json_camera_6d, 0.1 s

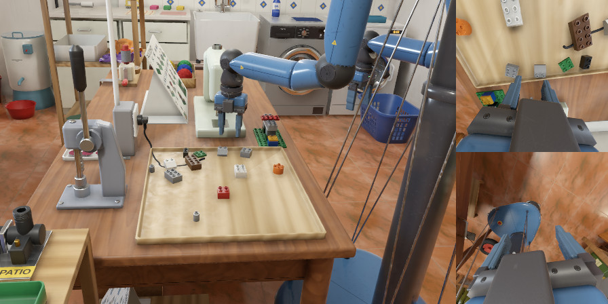R 476 -177 1503, -4 90 43, 73 -27 63, 94. L 6 -66 1308, -3 90 44, -97 -13 20, 43. Base. Camera 1353, 4 -90 -43
{"right": {"position": [0.476, -0.177, 1.503], "rotation": [-0.682, -0.338, 0.649, 0.731, -0.270, 0.627], "gripper": 0.094}, "left": {"position": [0.006, -0.066, 1.308], "rotation": [-0.234, 0.416, -0.879, -0.972, -0.130, 0.197], "gripper": 0.043}, "base": [0.000, 0.000, 0.000]}

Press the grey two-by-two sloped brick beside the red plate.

{"right": {"position": [0.476, -0.177, 1.503], "rotation": [-0.682, -0.338, 0.649, 0.731, -0.271, 0.627], "gripper": 0.094}, "left": {"position": [-0.013, -0.054, 1.314], "rotation": [-0.070, 0.426, -0.902, -0.997, -0.063, 0.048], "gripper": 0.043}, "base": [0.000, 0.000, 0.000]}
